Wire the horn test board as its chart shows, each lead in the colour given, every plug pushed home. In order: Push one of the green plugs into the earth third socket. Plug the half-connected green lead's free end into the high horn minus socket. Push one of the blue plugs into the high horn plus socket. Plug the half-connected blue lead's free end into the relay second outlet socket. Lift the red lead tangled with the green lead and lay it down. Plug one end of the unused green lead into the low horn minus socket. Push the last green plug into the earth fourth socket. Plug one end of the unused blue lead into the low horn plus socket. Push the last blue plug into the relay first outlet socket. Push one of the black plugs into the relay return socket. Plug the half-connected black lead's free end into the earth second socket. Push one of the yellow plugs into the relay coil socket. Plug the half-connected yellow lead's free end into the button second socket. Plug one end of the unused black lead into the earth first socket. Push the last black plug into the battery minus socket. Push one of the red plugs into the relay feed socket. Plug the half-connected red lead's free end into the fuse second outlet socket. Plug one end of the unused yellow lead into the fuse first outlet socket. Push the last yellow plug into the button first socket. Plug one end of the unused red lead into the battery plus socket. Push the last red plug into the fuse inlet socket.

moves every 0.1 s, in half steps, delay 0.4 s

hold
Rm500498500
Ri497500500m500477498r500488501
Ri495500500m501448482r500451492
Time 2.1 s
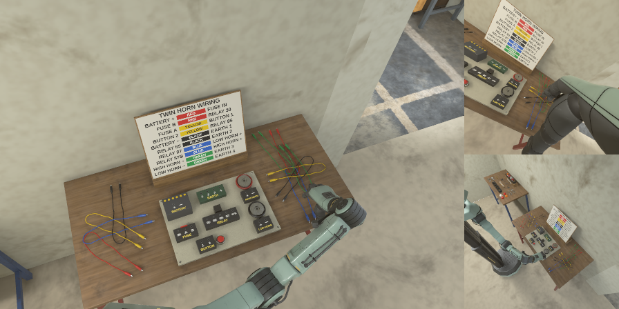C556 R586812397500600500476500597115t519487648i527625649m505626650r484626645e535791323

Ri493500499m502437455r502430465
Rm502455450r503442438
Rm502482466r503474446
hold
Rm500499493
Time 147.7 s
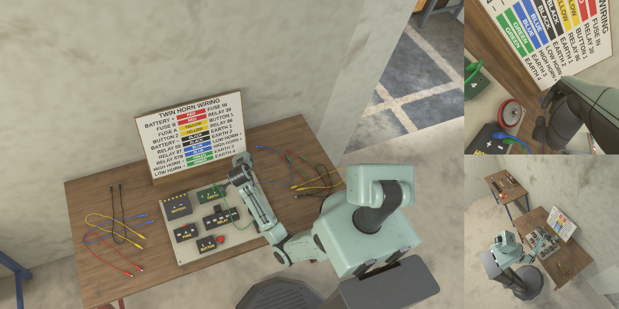C556 R534862473538592511477498597008t522537628i523577631m508552589r486548579e567849377

R550504596496516549500
R547516591497514547500
R542530586498514544500
R538550577500514538500
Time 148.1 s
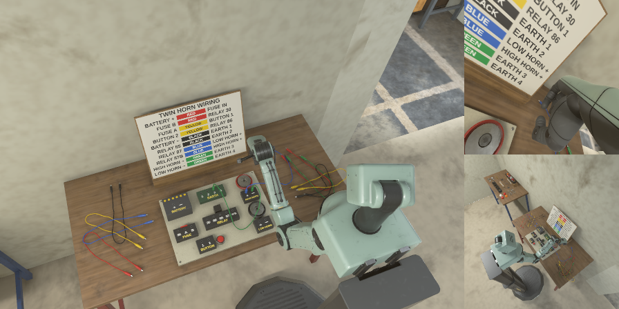C556 R543862494503600502489499599009t522537628i523577631m508552589r486548579e572845391

R532568567501512533500
R526578554501510529500
R519576542503508523500
R512568528502508517500
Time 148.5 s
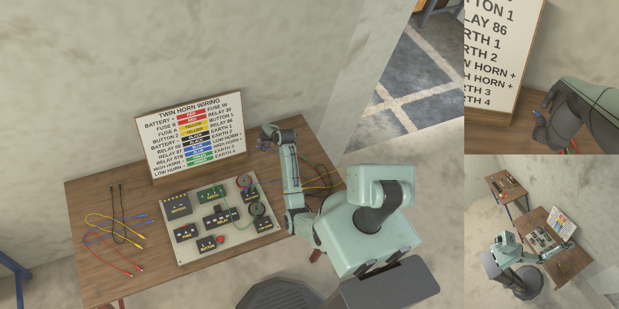C556 R551868513471596500500500600009t522537628i523577631m508552589r486548579e580841402

R507554517
R501536506502502504500
R500524500
R499514498
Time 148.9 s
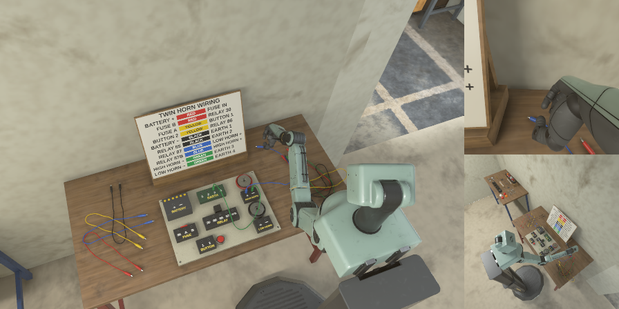C556 R555883523454589502506501600009t522537628i523577631m508552589r486548579e584839406

hold
hold
hold
R496504500
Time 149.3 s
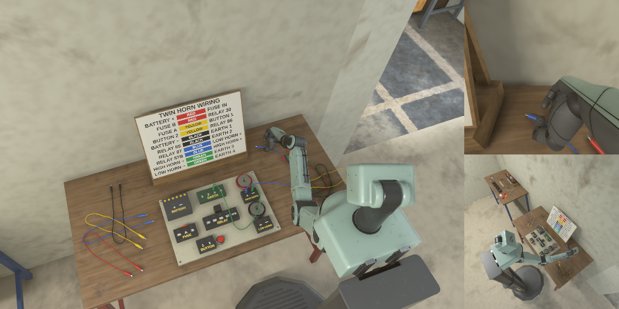C556 R556888524453588503506500600009t522537628i523577631m508552589r486548579e585838406

R491510500
R488516499
R486522498
R488524499
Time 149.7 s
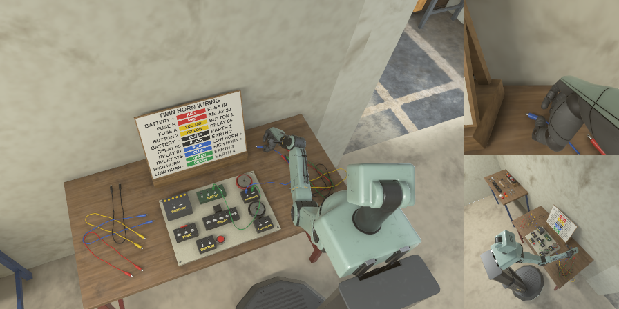C556 R555889524453588503507500600009t522537628i523577631m508552589r486548579e584838406

R494520501
R497516499
R497510499
R499506498
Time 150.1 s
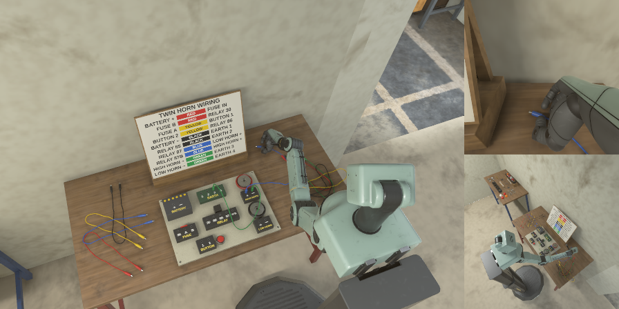C556 R553893524453588503507500600009t522537628i523577631m508552589r486548579e583838406

Rt500500501
hold
R500506500499500498500
hold
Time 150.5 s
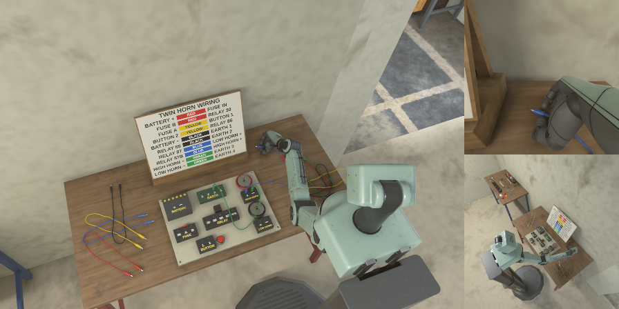C556 R552895524453588503507500600008t522537628i523576631m508552589r486548579e583838407

hold
Ri500498500
R499506498t500504500i501495500
hold
Ri501495500
Ri500495500
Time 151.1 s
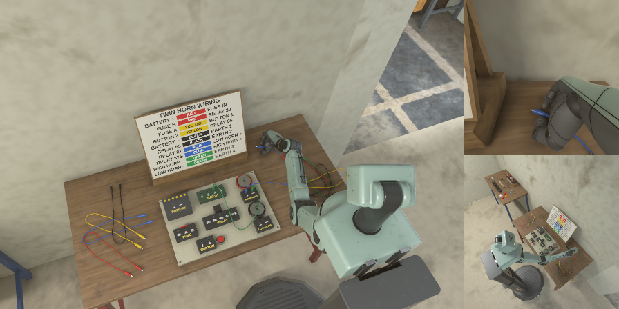C556 R552895524453588503507500600008t522537628i523576631m508552589r486548579e583838407

Ri500495500
Rt499502500i500495500
Rt499504500i501495500
Rt499500500i500499499
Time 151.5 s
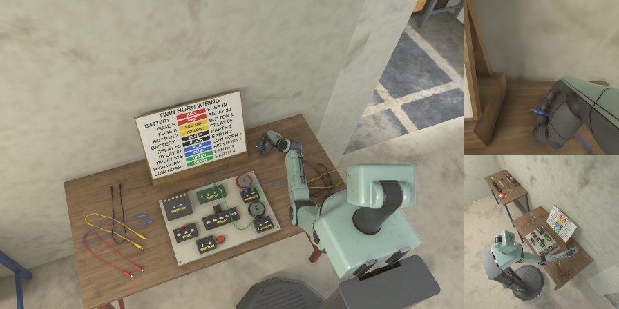C556 R552895524453588503507500600001t523540628i525569631m508552589r486548579e583838407

R499504498500500500500t500502499i501498498m500500498r500500498
Rt500504498i501496497m500500496r500500496
R500504500
Rt500505499i500495498m500500496r500500497
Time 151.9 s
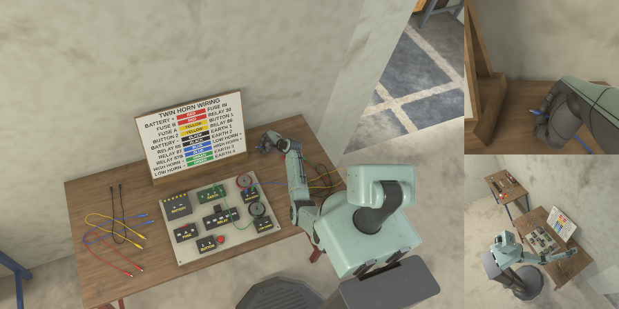C556 R552895524453588503507500600000t523541628i525566631m508552589r486548579e583838407

R500500500m500500496r500500497
R500498500i501495498m500500496r500500497
R500492500m500500496r500501497
R500484500t500503499i500497499m500500496r500501497
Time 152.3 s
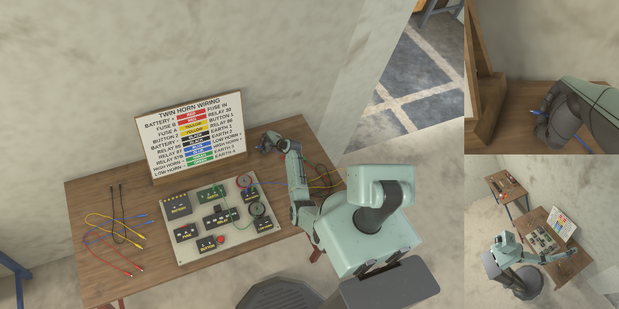C556 R552895524453588503507500600000t523542628i525565630m508552585r487549575e583838406

R500478500m500501498
R500474500t501502499m500501500r500501499
R500472500r500501500
R500470500m500500502r500500501
